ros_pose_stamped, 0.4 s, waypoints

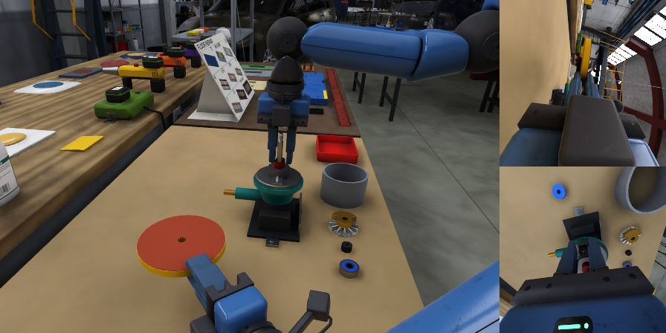R 521 -98 122, 0 0 -100, -98 -20 0, 24. L 523 230 95, 80 -59 0, 0 0 100, 10. Base. Camera 336 523 416, 34 -83 -44, -92 -39 1
right_pose: {position: {x: 0.5213, y: -0.0978, z: 0.1220}, orientation: {x: -0.775, y: 0.632, z: 0.001, w: 0.001}}
right_gripper: {position: 0.0238}
left_pose: {position: {x: 0.5233, y: 0.2300, z: 0.0948}, orientation: {x: 0.630, y: 0.319, z: 0.319, w: 0.632}}
left_gripper: {position: 0.0103}
base: {forward: 0.0000, left: 0.0000, turn_left: 0.000}

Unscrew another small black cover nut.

right_pose: {position: {x: 0.5147, y: -0.0970, z: 0.1221}, orientation: {x: -0.524, y: 0.852, z: 0.000, w: 0.001}}
right_gripper: {position: 0.0093}
left_pose: {position: {x: 0.5229, y: 0.2301, z: 0.0954}, orientation: {x: 0.629, y: 0.318, z: 0.319, w: 0.633}}
left_gripper: {position: 0.0000}
